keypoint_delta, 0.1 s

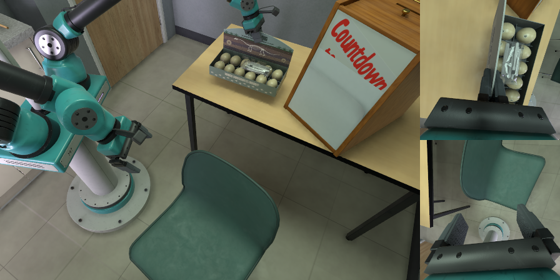R -194 586 379, 46 89 3, -19 13 -97, 94. L 214 677 1032, 39 90 -20, -47 1 -88, 3. Camera 1629, 0 81 58, 100 0 0

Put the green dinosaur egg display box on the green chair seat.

R488500470509500489491500493 L480482470496499495492501487
